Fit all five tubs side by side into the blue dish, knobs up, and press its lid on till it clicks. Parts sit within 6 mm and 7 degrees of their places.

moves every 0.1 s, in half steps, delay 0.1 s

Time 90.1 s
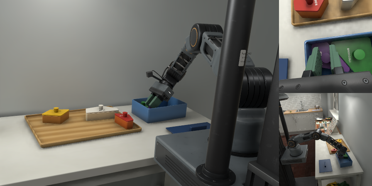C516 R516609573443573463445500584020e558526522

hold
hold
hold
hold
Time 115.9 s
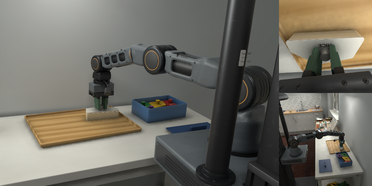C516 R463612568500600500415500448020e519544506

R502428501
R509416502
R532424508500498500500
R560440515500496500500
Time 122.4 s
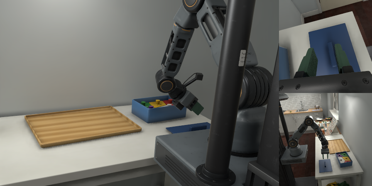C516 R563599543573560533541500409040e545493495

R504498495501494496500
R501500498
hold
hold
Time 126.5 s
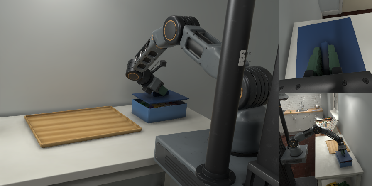C516 R532597592570557542552500414015e533521511

hold
hold
R500514500
R501528498
R501530498
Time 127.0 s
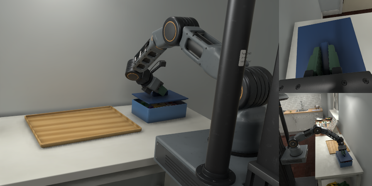C516 R532597592570557543552500414015e533522511

R500524500
R500520500
R500522500
R502530501
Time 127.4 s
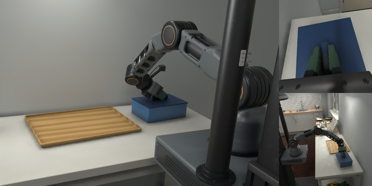C516 R532602592570557543552500414015e533525512

R502538501
R502538501
hold
hold
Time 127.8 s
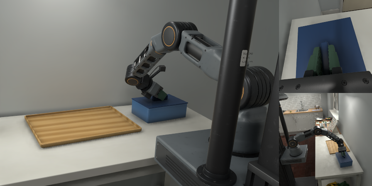C516 R532602592570557543552501414015e533525512

R502526501
R502516501
R502508501
R502500501
R502498501
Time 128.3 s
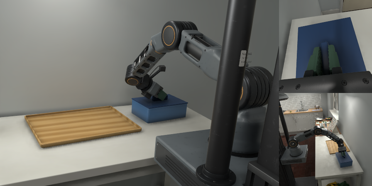C516 R532602592570557543552501414015e533524512

hold
hold
R500498503497498500514
hold
hold
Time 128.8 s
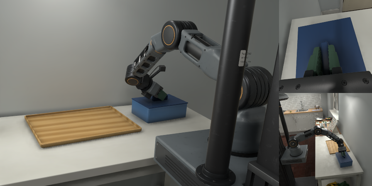C516 R532602592570557543552500415020e533524512

R500500500
R500500497500500500500
hold
R500488500500500500514
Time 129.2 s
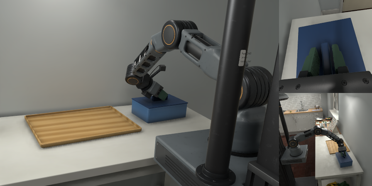C516 R532601592570557543552500415029e533524512

R497466500
R489442494500500500519
R476426485
R462424477500500500514
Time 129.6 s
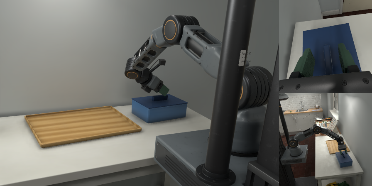C516 R530591591570557543552500415057e533518509

R453426469
R454436471500500500504
R465454479
R480476489
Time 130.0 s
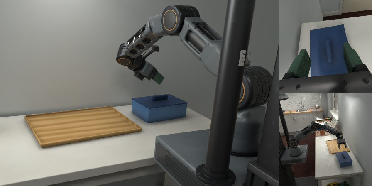C516 R521578585570557543552500415070e531511503

R491490495
R498498499
hold
hold
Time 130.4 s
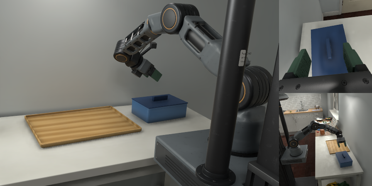C516 R520577584570557543552500415070e531511502

hold
hold
hold
hold
